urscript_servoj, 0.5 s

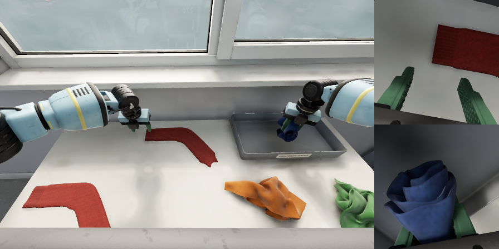R joints 104 48 -104 60 97 -73 -141, 579 -448 876, -1 1 -100, -46 -89 0, 32. L joints 98 33 -95 81 -107 70 -128, 592 207 867, 20 0 -98, 2 -100 0, 61. Torso joints 464. Base. Head 0 48. Camera 156 0 1380, 67 0 -74, 0 -100 0
servoj([1.8155, 0.8355, -1.8196, 1.0486, 1.6859, -1.2717, -2.4615]) # right
rq_move(181) # right
servoj([1.7113, 0.5844, -1.6639, 1.4133, -1.8651, 1.2244, -2.2270]) # left
rq_move(113) # left
set_torso([0.464])
set_base([0.000, 0.000, 0.0000])
set_head([0.0005, 0.8371])

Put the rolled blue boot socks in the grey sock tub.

servoj([1.7127, 0.7772, -1.7943, 0.8891, 1.6923, -1.2070, -2.5144]) # right
rq_move(182) # right
servoj([1.6844, 0.4853, -1.6611, 1.2565, -1.8591, 1.1945, -2.2802]) # left
set_head([0.0005, 0.8358])
